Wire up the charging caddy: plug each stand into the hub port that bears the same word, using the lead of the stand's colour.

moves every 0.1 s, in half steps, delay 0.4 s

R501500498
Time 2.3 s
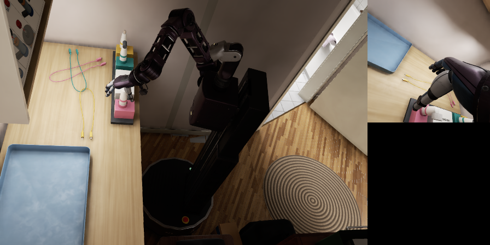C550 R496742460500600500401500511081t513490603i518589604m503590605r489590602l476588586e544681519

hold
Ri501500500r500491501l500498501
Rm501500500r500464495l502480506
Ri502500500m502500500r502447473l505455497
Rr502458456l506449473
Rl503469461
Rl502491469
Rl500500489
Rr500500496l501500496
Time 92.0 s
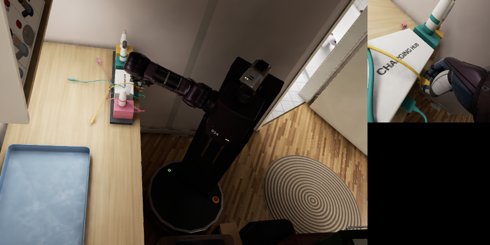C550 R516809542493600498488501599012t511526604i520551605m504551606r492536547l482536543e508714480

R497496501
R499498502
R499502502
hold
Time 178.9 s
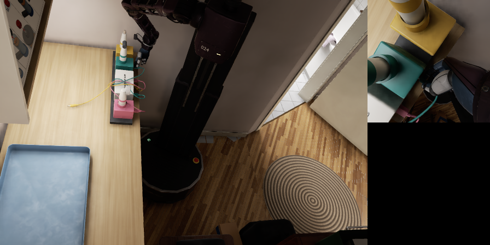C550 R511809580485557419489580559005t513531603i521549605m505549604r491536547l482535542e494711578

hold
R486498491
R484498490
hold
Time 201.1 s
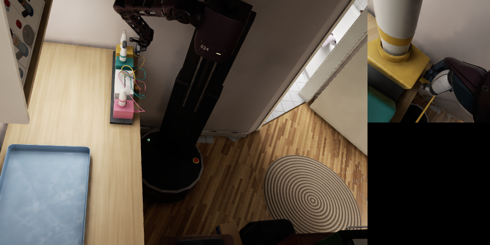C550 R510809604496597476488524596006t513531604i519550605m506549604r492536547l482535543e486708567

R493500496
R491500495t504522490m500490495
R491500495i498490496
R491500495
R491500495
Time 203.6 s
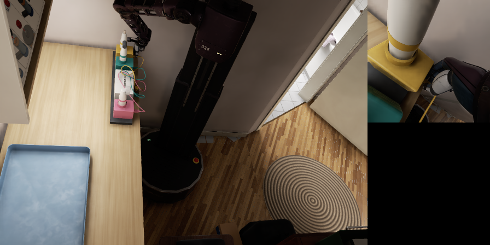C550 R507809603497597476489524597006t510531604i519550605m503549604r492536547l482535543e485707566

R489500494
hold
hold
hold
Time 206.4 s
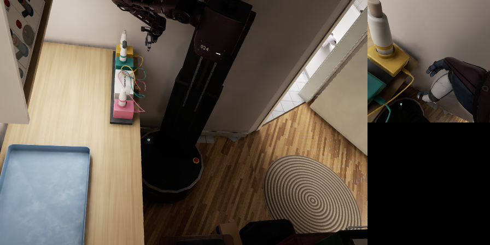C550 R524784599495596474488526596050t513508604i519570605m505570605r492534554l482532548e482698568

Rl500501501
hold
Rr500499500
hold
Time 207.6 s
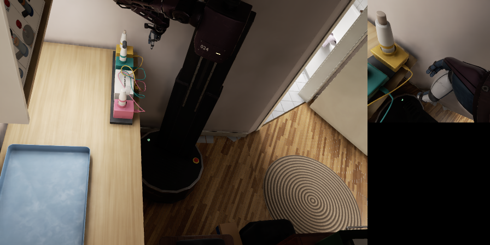C550 R525780597496596472488528595050t513508604i519570605m505570605r492533555l482533550e481696568

done
